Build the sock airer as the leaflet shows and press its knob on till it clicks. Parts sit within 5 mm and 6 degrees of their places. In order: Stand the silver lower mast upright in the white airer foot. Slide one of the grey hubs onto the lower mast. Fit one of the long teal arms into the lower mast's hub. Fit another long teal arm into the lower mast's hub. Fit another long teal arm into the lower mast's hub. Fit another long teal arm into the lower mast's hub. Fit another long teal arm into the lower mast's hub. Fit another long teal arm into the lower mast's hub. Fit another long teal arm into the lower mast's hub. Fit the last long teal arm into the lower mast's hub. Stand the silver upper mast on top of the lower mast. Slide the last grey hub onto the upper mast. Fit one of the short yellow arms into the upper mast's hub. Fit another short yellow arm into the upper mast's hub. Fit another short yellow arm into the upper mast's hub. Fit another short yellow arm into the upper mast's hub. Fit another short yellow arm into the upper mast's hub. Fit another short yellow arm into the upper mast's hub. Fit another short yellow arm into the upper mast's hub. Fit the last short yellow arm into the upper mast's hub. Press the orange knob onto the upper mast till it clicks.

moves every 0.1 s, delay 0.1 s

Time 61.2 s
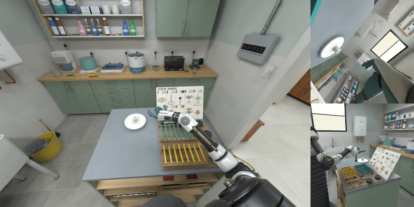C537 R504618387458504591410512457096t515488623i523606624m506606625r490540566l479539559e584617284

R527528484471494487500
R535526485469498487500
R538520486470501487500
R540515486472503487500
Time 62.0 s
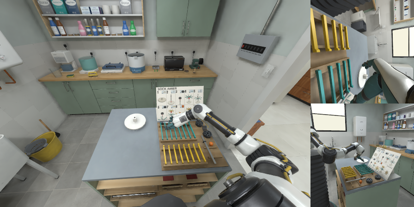C537 R535640371472583548414500450096t515488623i523606624m506606625r490540566l479539559e600594290

R533497487482507489500
R530495488484507489500
R527494489485507490500
R524492490487506491500
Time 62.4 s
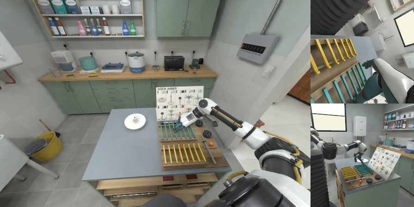C537 R549640366488595529409502458096t515488623i523606624m506606625r490540566l479539559e603588291

R521492491489506492500
R518493491491505493500
R515493492492504494500
R511494494494503495500
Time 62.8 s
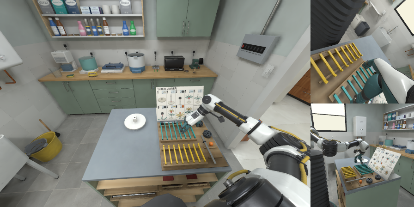C537 R559637361501599513406506465096t515488623i523606624m506606625r490540566l479539559e605582292

R508495496496503496500
R505496497497502498500
hold
R499498499
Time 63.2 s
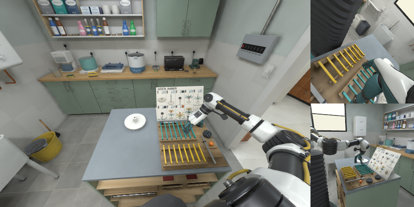C537 R563636359507600505405508469096t515488623i523606624m506606625r490540566l479539559e605580292

hold
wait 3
R498497498
hold
R499498499500500499500
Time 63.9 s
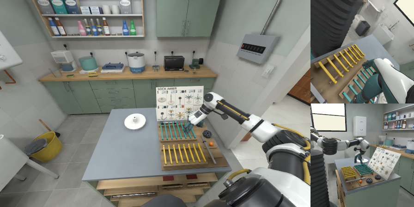C537 R563636359507600505405508469096t515488623i523606624m506606625r490540566l479539559e606579292

hold
hold
R503501497498501500500t500505501i500492501m500494500
R508504495496503500500t500512501i500485501m500488500
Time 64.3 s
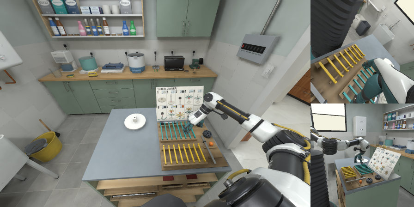C537 R563635359508600505405509469096t515488623i523606624m506606625r490540566l479539559e605580292

R513508493493504500500t500512501i501486501m500488500
R518511491490505500500t500513500i501489500m500488500
R524515487487507500500t500512500i500489500m500488500
R529519483485509499500t500513500i500489500m500488500
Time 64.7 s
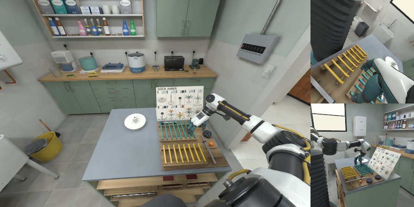C537 R570640355507599492403505475071t515503624i524588626m506591625r490540566l479539559e605581291

R531519480485509499500t500513500i500489500m500488500
R531519478485509499500t500511500i500488500m500488500
R527516480487509499500t500510500i500493500m500488500
R522514482489508500500t500508500i500494500m500495500
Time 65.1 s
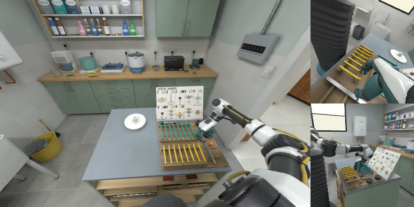C537 R582648347505596472401501486044t515517624i524575626m506577625r490540566l479539559e605584290

R515512487492506500500t500502500i500497500m500495500
R508512491495504499500t500503500i500497500
R502509495497502499500t500506499i499495499m500495499r500500499
R499505498t500502500i500499500m500499500r500500499
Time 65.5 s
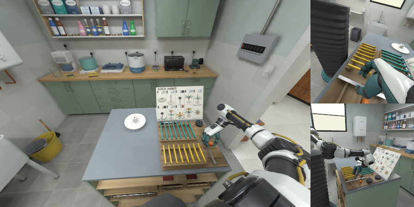C537 R589654341502592460400500495031t515523624i524569626m506569625r490540566l479539559e604587290

R499502499r501500500
R499499499r500500501
Ri500501500
hold
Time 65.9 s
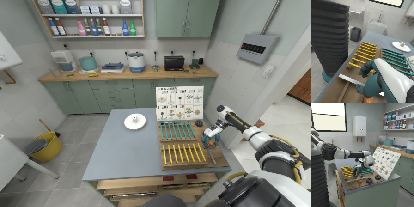C537 R589656341502591459400500496028t515525624i524568626m506568625r490540566l479539559e603590290

hold
R498504500
R498510501
R498517501501500500500
R498520501
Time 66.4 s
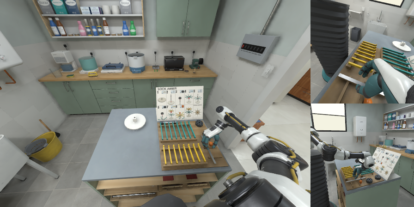C537 R589659341502591459400500496028t515525624i524568626m506568625r490540566l479539559e601592290

R498516499
R498510499
R498504499
hold
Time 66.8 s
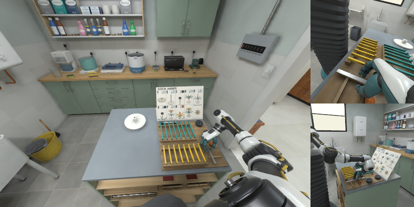C537 R589666342502591460400500496028t515525624i524568626m506568625r490540566l479539559e596599292

hold
Rt500505500i500495500m500495500
hold
R499498499t500505500i500494500m500495500
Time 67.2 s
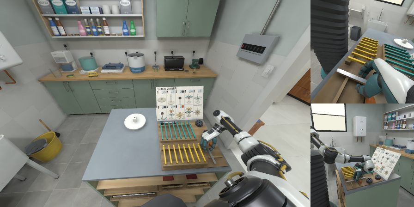C537 R588667342502592460400500496023t515527624i524566626m506565625r490540566l479539559e596599292

Rt500505500i500494500m500495500
Rt500504500i500494500m500495500
Rt500504500i500494500m500495500
Rt500505500i500494500m500495500
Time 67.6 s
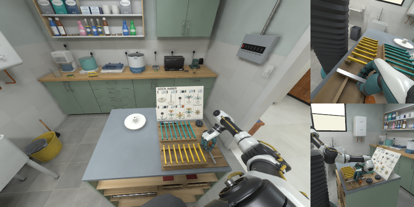C537 R589667342502592460400500496010t515533625i524558626m506558626r490540566l479539559e596599292

Rt500501499i500498499m500499499
Rt500507497i499497498m500497498r500500499
Rt501514495i498495497m500495497r500500497l500500497
R499497498t502517495i498493498m500493497l501500497
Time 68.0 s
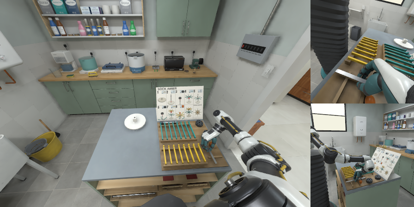C537 R589667342502592460400500496008t515534624i524557625m506557625r490540565l479539559e596599292

R499491499i499492497r500500497
R498483500t502514495r500500497l501501498
R496476505502498500500r500500497l501500498
R493471513504498501500m499492496r500500497l500500498
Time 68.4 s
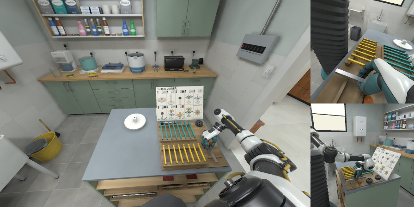C537 R588662342502592460400500496007t515535624i524557625m507558625r490540562l479540556e598597291

R483469522507497501500r500500497l500500498
R473470529510497502500
R464474532512497502500m499493497r500501497l500501498
R459478532513498502500
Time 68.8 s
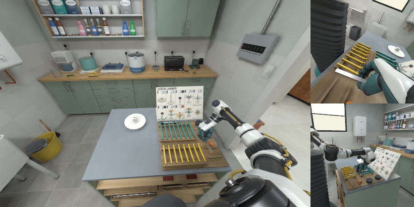C537 R578649355501596474400499490007t515535624i524556625m506557625r490540559l479540553e597593295

R456482530513499502500
R456485528513499503500r500501499l500501499
R455488527514499503500
R453489527515499502500
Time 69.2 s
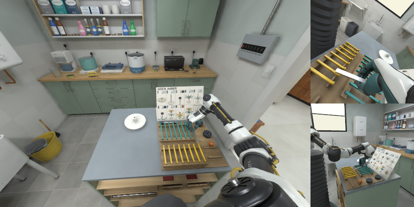C537 R560644369498600493401498488007t515535624i524556625m506557625r490541557l478541551e590599300

R452490526515499502500r499501499
R450491525515499502500
R451492523515500502500
R450492522515500503500
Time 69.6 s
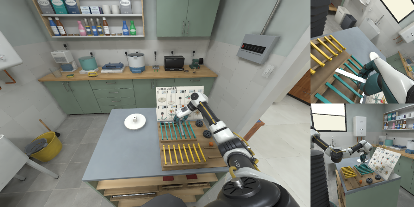C537 R542641380496599512401498487007t515535624i524556625m506557625r490542556l478542551e581605303

R450492521516500503500
R450492520516501503500
R450491519516501502500
R449491518517501502500
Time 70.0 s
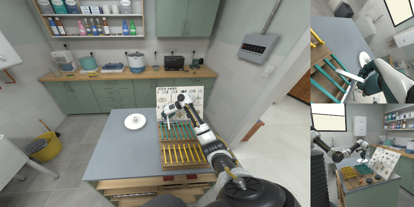C537 R521638391493594533401497487007t515535624i524556625m506557625r490542556l478542551e565613306

R447491517518501503500
R448491516517501503500
R448491515517502502500
R448492513518502502500
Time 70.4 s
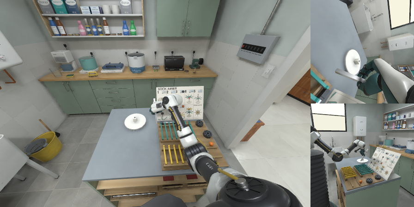C537 R499634400490583556401497488007t515535624i524556625m506557625r490542556l478542551e546619306

R446491512519502502500
R446492511519502502500
R448494509518503501500
R450496507518503501500
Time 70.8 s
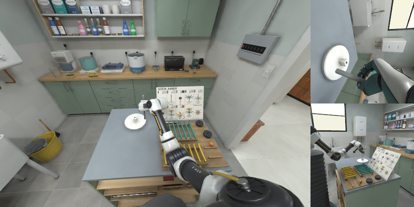C537 R476631407490565575401497490007t515535624i524556625m506557625r490542556l478542551e525621302

R458500505517503500500
R468504502515503500500
R477507500512503500500
R486509499508502499500
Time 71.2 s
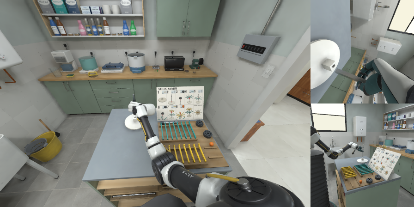C537 R460630410494546589400499494007t515535624i524556625m506557625r490542556l478542551e510621297

R493508499505501499500
R498506499
R500503498
hold
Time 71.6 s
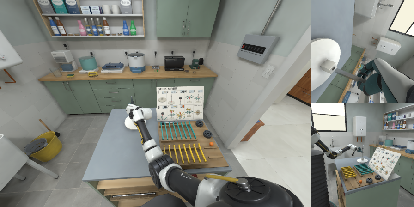C537 R457634410496541591400500495007t515535624i524556625m506557625r490542556l478542551e507621294

hold
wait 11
R500499498501500501500
R499501498503498503500
R499502498503498503500
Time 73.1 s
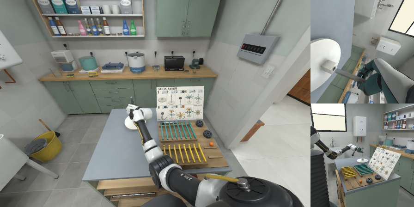C537 R457634410496540591400500495007t515535624i524556625m506557625r490542556l478542551e508622294

R499502498502499502500
R499501499
R499501499
R500500499
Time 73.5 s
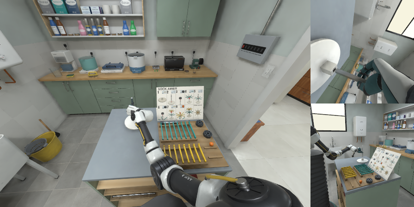C537 R457636410493537592400496493007t515535624i524556625m506557625r490542556l478542551e509623293

R500501498
R500503498
R499503498
R499503499
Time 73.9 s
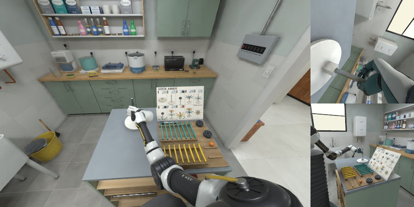C537 R457637410493537592400497493007t515535624i524556625m506557625r490542556l478542551e509623293

R499504498
R500506498
R500503499
R500503499
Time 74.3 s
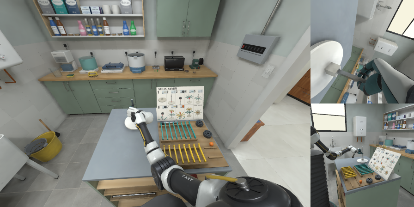C537 R457640410493537592400497493007t515535624i524556625m506557625r490542556l478542551e510623293

R499502498
R499503498
R499503498
R500503499
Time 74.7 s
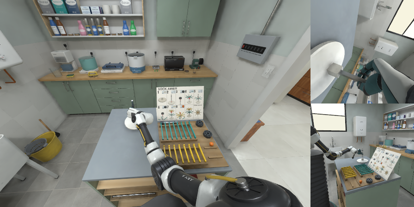C537 R457642410493537593400497493007t515535624i524556625m506557625r490542556l478542551e510623293

R500503499
R499503499
R499503498
R499502498
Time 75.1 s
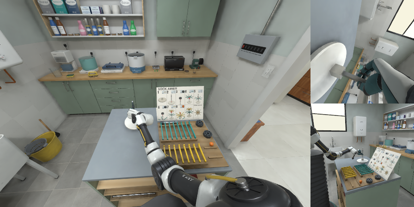C537 R457644410493537592400497493007t515535624i524556625m506557625r490542556l478542551e510623293

R500503498
R500502499
R500501499
hold
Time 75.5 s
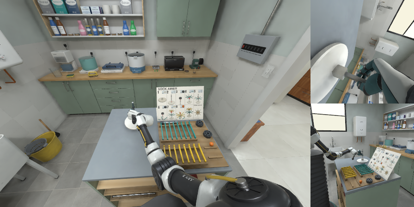C537 R457646410493537592400497493007t515535624i524556625m506557625r490542556l478542551e510623293

hold
R499499498t502512497i498494498m500494497r500501500
Rt501504499i499498499m500498499
Rt500499500i500501500m500501500r500499500
R500499499t500497500i501503500m500503500r500499500
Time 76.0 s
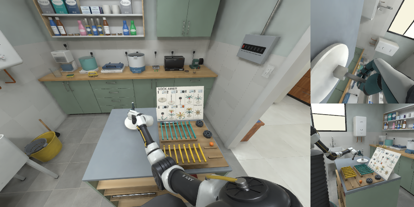C537 R457646410493537592400497493008t515534624i524557625m506557625r490543556l478542551e510623293

Rt500496500i501505500m500505500
R500498498t500484500i500517500m500517500r500499502l500499503
R500495493t500474500i500523500m500526500r500499506
R501493486t500475500i499527500m500524500l501498506
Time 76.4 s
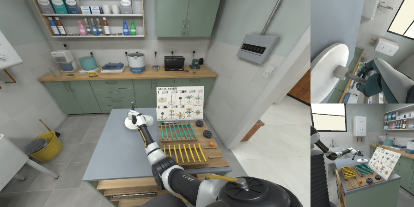C537 R457646410493537592400497493022t515528624i525564625m506564625r490541557l478541552e510623293

R505491479498502502500m500517500
R511490475496505505500r500500502l500500503
R524491476492510509500r500500502l500500502
R538493481488515512500r500500502
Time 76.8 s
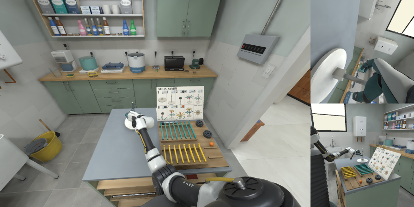C537 R460644402494540592400493497072t515503624i524590625m506590625r490540563l479540557e511628285

R550494490486520514500r500500502
R556494498487523514500r500500502l501500501
R559494503488524513500
R559495506488524513500
